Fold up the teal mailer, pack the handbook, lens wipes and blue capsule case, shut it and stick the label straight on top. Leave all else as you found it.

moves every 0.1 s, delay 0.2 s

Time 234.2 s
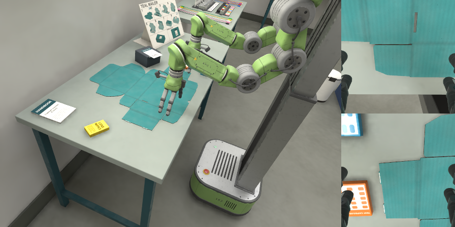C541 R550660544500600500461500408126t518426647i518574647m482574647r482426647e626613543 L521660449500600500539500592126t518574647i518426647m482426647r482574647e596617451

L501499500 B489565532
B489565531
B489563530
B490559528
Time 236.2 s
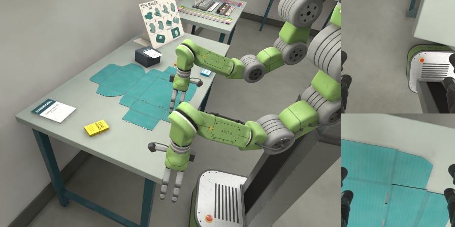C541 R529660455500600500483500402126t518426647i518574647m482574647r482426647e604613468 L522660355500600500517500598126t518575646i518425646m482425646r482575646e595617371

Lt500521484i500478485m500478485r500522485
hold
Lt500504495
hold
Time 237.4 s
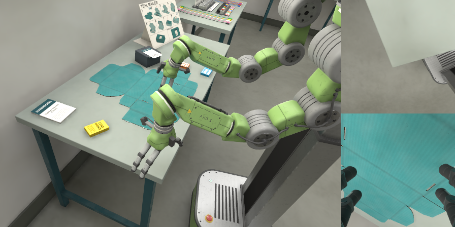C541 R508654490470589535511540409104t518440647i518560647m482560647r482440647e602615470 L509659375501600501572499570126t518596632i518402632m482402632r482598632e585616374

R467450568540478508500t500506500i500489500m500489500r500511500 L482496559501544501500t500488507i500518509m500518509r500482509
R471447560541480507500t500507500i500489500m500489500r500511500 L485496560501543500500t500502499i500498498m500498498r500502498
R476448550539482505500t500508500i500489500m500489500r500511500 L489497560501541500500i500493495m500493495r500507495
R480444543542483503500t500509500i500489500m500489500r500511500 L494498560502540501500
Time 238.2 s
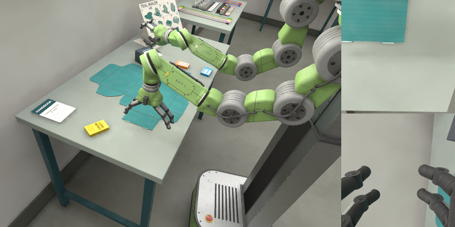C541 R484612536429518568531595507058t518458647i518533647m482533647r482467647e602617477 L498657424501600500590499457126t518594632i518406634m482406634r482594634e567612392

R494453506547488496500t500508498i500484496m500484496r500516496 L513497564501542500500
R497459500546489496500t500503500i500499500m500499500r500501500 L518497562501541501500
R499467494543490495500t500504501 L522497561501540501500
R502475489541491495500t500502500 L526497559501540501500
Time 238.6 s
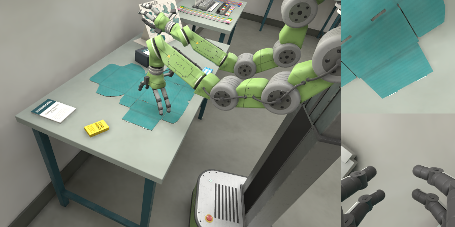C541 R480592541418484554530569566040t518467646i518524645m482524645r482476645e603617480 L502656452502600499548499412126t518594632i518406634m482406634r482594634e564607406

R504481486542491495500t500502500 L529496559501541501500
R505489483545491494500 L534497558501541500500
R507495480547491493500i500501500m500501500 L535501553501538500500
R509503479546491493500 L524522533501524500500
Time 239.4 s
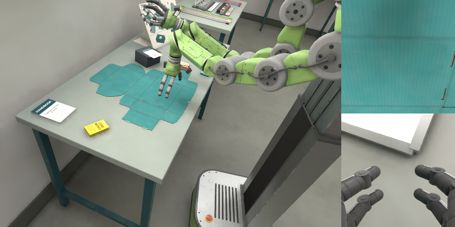C541 R483585527405469494509454589044t518470647i518530647m482530647r482471647e605618486 L521666489501600499462499407126t518594632i518406634m482406634r482594634e568598428

R525538487541488493500 L500499498501500501500
R530546492542486492500
R536552495543483491500
R540554500541482490500
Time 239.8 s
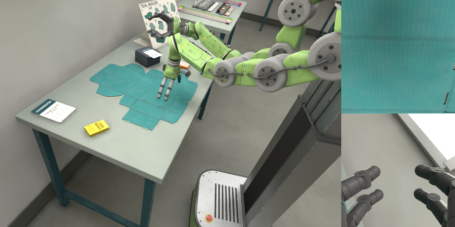C541 R492601519406492466491412546044t518470647i518530647m482530647r482471647e607619489 L521667489500600500462500407126t518594632i518406634m482406634r482594634e568599428

R543553504537482490500
R551556510537480489500
R559559515537477488500
R563555519534476488500
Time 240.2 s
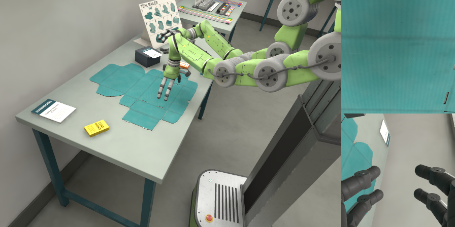C541 R509625520419529450474404487044t518470647i518530647m482530647r482471647e609619492 L521667489500600500463500407126t518594632i518406634m482406634r482594634e568599428

R558546520529478489500
R537527513518486492500
R515509505
L501499498
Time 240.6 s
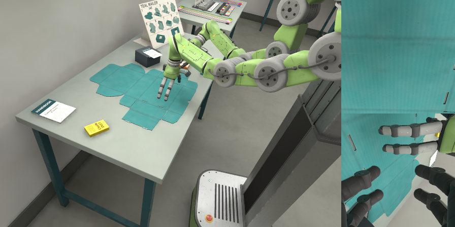C541 R534647527441563449472425440044t518470647i518530647m482530647r482471647e612619495 L521667489500600500463500407126t518594632i518406634m482406634r482594634e568599428

hold
hold
hold
L502499499
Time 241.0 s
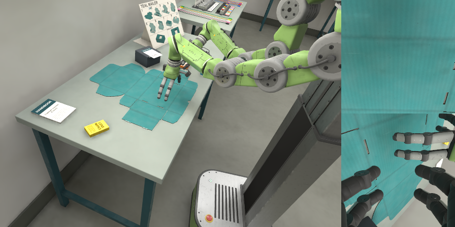C541 R536648528444565449472427437044t518470647i518530647m482530647r482471647e612619495 L521667489500600500463500407126t518594632i518406634m482406634r482594634e569599428

R501498498 L502498499
L502498498
hold
hold
hold
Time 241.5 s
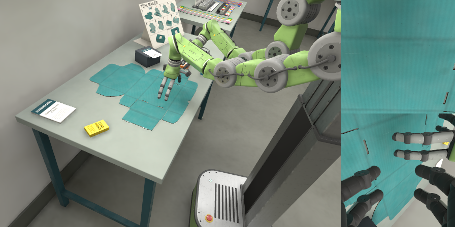C541 R536648528444565449472427437044t518470647i518530647m482530647r482471647e612619495 L521667489500600500463500407126t518594632i518406634m482406634r482594634e569599427

L500508502
L498524506
L497532507
L498526503
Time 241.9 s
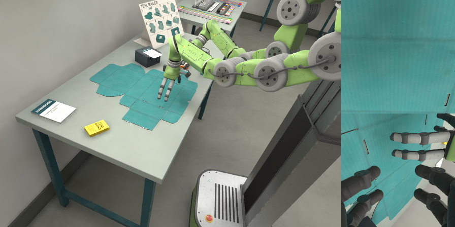C541 R536648528444565449472427437044t518470647i518530647m482530647r482471647e612619495 L521670489500600500463500407126t518594632i518406634m482406634r482594634e568599428

L500513500
hold
hold
hold
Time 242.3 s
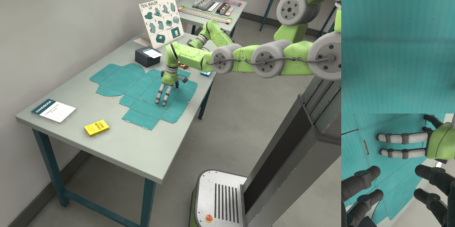C541 R536648528444565449472427437044t518470647i518530647m482530647r482471647e612619495 L520678492500600500463500407126t518594632i518406633m482406633r482595633e564589433

hold
L503504496
L503505495
Lt500500501i500499500m500499500
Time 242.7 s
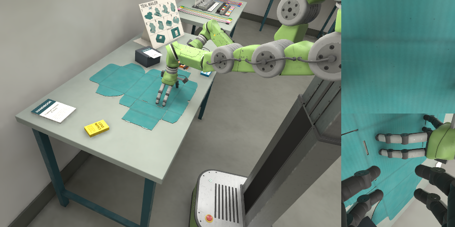C541 R536648528444565449472427437044t518470647i518530647m482530647r482471647e612619495 L520678492500600501463500407126t518594632i518406633m482406633r482595633e564589434

hold
Lm500499500r500501500
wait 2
L504506496
L504508496
L504509495m500501500
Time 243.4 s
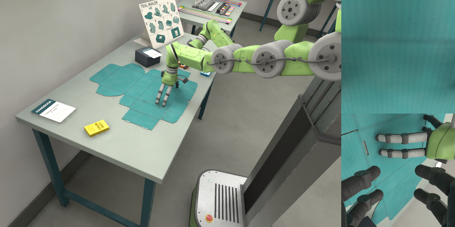C541 R536648528444565449472427437044t518470647i518530647m482530647r482471647e612619495 L519678491499600501463500407126t518595633i518405633m482404633r482595633e564589433

hold
L504510494t500499500r500499500
Li500501500
hold
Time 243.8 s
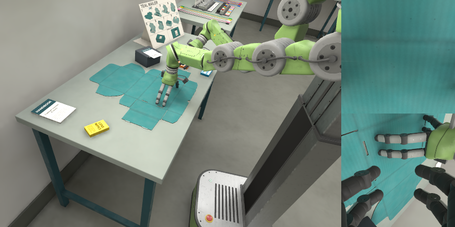C541 R536648528444565449472427437044t518470647i518530647m482530647r482471647e612619495 L520678492499600501463500407126t518595632i518405633m482405633r482596633e564587434

L504509494
Lt500498501m500501500r500498500
L506510492r500498501
L511510487t500498502
L516510482
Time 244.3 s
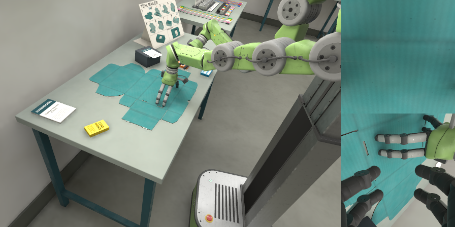C541 R536648528444565449472427437044t518470647i518530647m482530647r482471647e612619495 L519678492499600501463501407126t519595632i518405633m482405633r482595633e564587434

L515511483i500505503m500504503r500495503
Lt500495503i500510506m500509506r500490506
L507511492t500494503m500510506
Lt500496503i500508505m500507505r500493505
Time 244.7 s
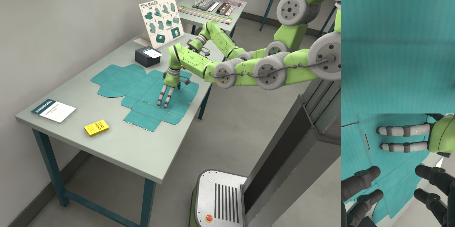C541 R536648528444565449472427437044t518470647i518530647m482530647r482471647e612619495 L522678489498600501463501407126t518595632i518405633m482405633r482595633e569601428

Lt500497502i500506504m500506504r500494504
Li500508505m500507505r500493505
L508511491i500507504m500507504
L512512486
L517513481t501495503i500509505m500509505r500491505
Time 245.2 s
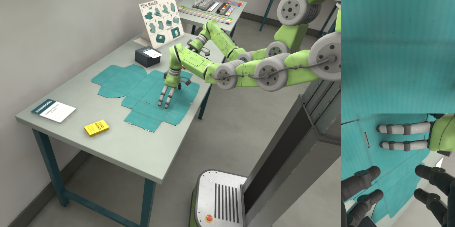C541 R536648528444565449472427437044t518470647i518530647m482530647r482471647e612619495 L523678488499600501463501407126t518595632i518405633m482406634r482595633e570601427

L520513477498500498500m500508505
L523513475t501496503i500508505r500492505
L525514473t500497502i500506504m500506504r500494504
L527514471t500499501i500504503m500504503r500496503
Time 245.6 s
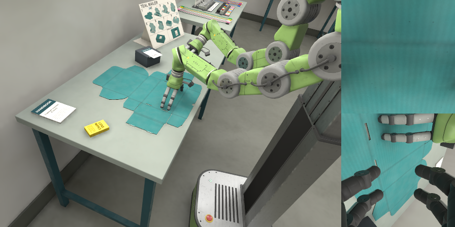C541 R536648528444565449472427437044t518470647i518530647m482530647r482471647e612619495 L527678484499600501462501407126t518594633i518406634m482407634r482594634e574608422

L528513469i500503502m500503502r500497502
L529513469t501500501i500503502m500502502r500498502
L528513469498500497500i500503502
L528513469m500502501r500498501
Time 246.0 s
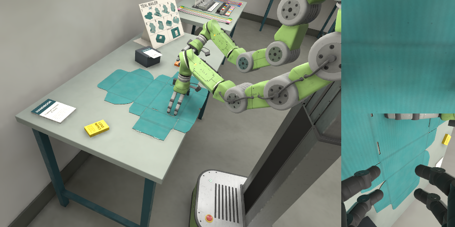C541 R536648528444565449472427437044t518470647i518530647m482530647r482471647e612619495 L535678476499600501462500407126t518593633i518406633m482406634r482594634e582617413

L527513470t501500500i500502501r500499501
L526512472i500501501m500501501
L524512474m500501501
L521512476t500499500
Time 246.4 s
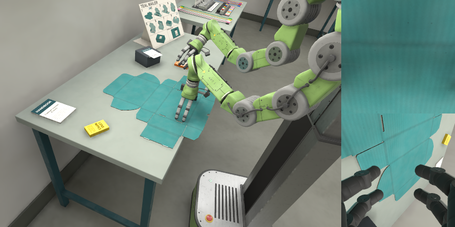C541 R536648528444565449472427437044t518470647i518530647m482530647r482471647e612619495 L544678466500600500462500407126t518594633i518406633m482406633r482594634e589623403

L519512479
L515512483t500498501i500504502m500504502r500497502
Lt500496503i500508505m500508505r500493505
Lt500493505i500513507m500513507r500488507
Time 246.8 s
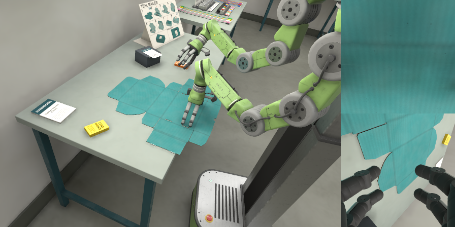C541 R536648528444565449472427437044t518470647i518530647m482530647r482471647e612619495 L551678459500600500462500407126t518594632i518405633m482405633r482595633e595626396

Lt500492505i500513508m500513508r500487508
Lt500494504i500510506m500510506r500489506
R500499499 L504512493t500497502i500506504m500506504r500494504
R499499499 L503512493t500498501i500505503m500505503r500496503 B499500500
R497499500 L502512494t500499501i500504502m500504502r500497502 B497500500
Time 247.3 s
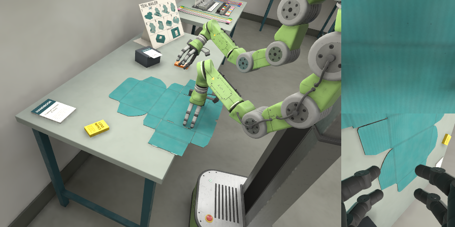C541 R536648528444565449472427437044t518470647i518530647m482530647r482471647e612619495 L553678458500600500462500407126t518593633i518406633m482406633r482594634e596626394

R496500500 L500512494i500503502m500503502r500497502 B495500500
R495499501 L499512495 B494501500
R494499501 L498512495r500497502 B493501500
R492499502 L496512496t500499501i500502502m500502502r500498502 B492502500
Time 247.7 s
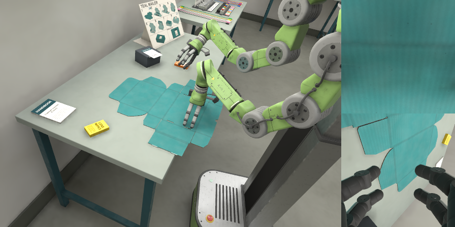C541 R536648528444565449472427437044t518470647i518530647m482530647r482471647e612618496 L553678458500600500462500407126t518594633i518405633m482405633r482594633e597626395

R491500502 L495512497i500502501m500502501r500498501 B490502500
R490499502 L494512497r500499501 B489502500
R489499503 L492512497i500503502m500503502r500498502 B488501500
R488499504 L491512497r500498501 B487502500
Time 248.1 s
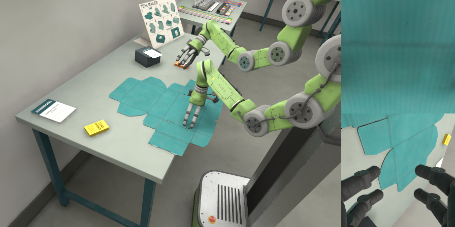C541 R535648528444565449472427437044t518470647i518530647m482530647r482471647e613618496 L552678458500600500462500407126t518594633i518405633m482405633r482594633e598625395

R487500504 L490512498i500502501m500502501r500498501 B486502500
R486499503 L490512498r500499501 B485503500
R485499503 L489512498 B484502500
R484499504 L488512499i500501501m500501501 B483503500
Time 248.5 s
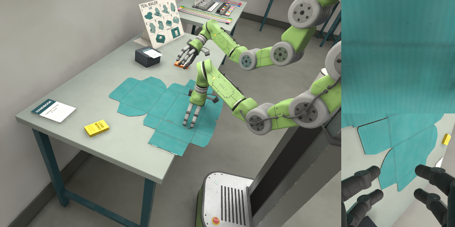C541 R536648528444565449472427438044t518470647i518530647m482530647r482471647e615616498 L552678458500600500462500407126t518594633i518405633m482405633r482594633e599624397

R484499505 L488512499 B483503501
R485500505 L488512499t501500500 B483503501
R484499504 L488512498 B483502500
R484499504 L488512498 B483502500
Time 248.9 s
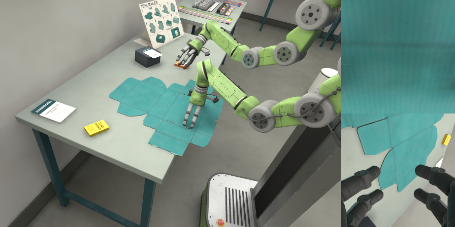C541 R535648528444565449472427437044t518470647i518530647m482530647r482471647e617615499 L552678457500600500463500407126t518594633i518404633m482404633r482595633e602622398

R484499505 L488512499t500499501i500504503m500504503r500498502 B483503500
R484499504 L488512499t500498501i500505503m500505503r500497502 B483503500
R484499504 L488512498 B483503500
R485499504 L489512498r500496502 B483502500
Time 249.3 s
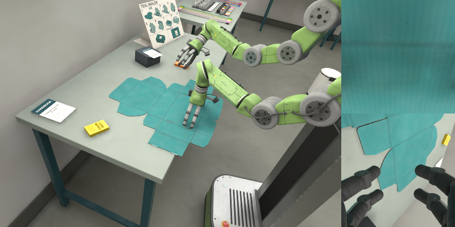C541 R535648528444565449472427437044t518470647i518530647m482530647r482471647e619612500 L552678457500600500462500407126t518594633i518404633m482404633r482594633e604619399

R485500504 L490512498 B484502500
R486499504 L490512498t500498502i500506504m500506504r500496503 B485502500
R487499504 L491512498 B486503500
R488499503 L492512497 B487502500
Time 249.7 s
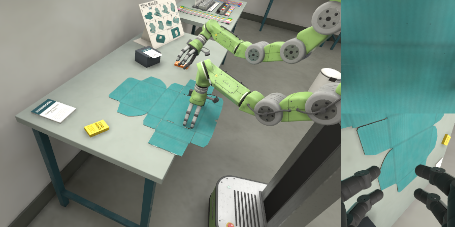C541 R535648528444565449472427438044t518470647i518530647m482530647r482471647e621609502 L552678457500600500462500407126t518593633i518405633m482405633r482594634e605615401

R488499502 L493512497t500498501i500504503m500504503r500497502 B488502500
R489500502 L494512496t500499500m500503502 B489502501
R491500503 L495512496i500503502r500498501 B490502501
R492499502 L496512496i500504503r500498502 B491501500
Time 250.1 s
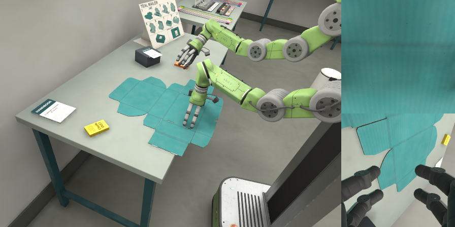C541 R535648528444565449472427437044t518470647i518530647m482530647r482471647e623605503 L552678457500600500463500407126t518593633i518404633m482404633r482594634e606612402

R493498501 L498512495t500497502i500508505m500508505r500494504 B492501500
R495500500 L499512495t500495504i500511507m500511507r500491506 B494501500
R496500500 L501512494t500494504i500513507m500513507r500489506 B495501500
L502512493i500512507m500512507r500490506
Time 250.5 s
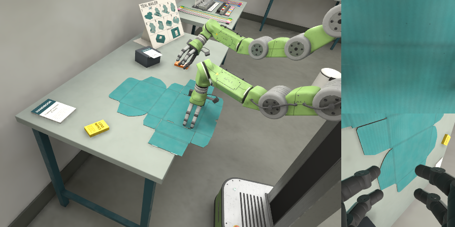C541 R535648527444565449472427437044t518470647i518530647m482530647r482471647e623603503 L552678457500600500462500407126t518593633i518404633m482405633r482593634e607609403

R498499500 Lt500497502i500509505m500509505r500493504
L505513493t500498501i500506504m500506504r500496503
Lt500499501i500504503m500504503r500497502
L505514493t500499501r500498502
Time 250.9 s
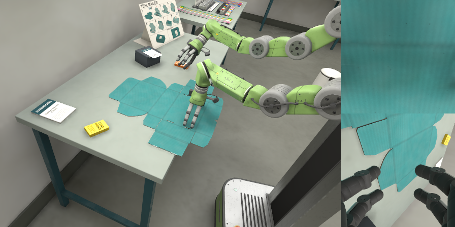C541 R535648528444565449472427437044t518470647i518530647m482530647r482471647e624602503 L552678457500600500462500407126t518593634i518406633m482406633r482593634e607608403

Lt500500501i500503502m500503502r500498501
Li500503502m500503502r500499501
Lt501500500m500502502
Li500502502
